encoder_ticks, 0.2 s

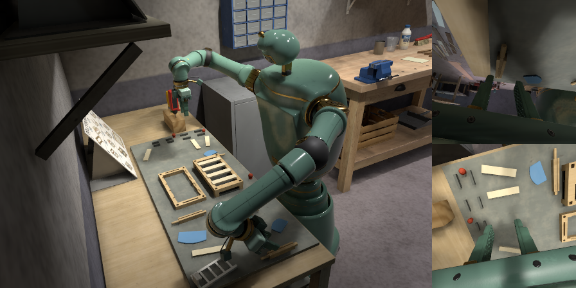R joints 139 63 -111 114 -110 115 -169, 458 -311 198, 0 0 -100, 0 100 0, 36. L joints 116 42 -136 56 -111 142 -56, 475 439 67, -70 -1 -71, -5 -100 7, 36. Torso joints 215. Base. Camera 852 991 763, -33 -81 -48, -91 41 -7
3625,2767,790,3344,797,3356,122,36,3362,2523,506,2685,782,3664,1409,36,215,0,0,2048

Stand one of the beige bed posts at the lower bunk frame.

3625,2767,790,3344,797,3356,121,36,3344,2506,490,2642,775,3673,1415,36,215,0,0,2048
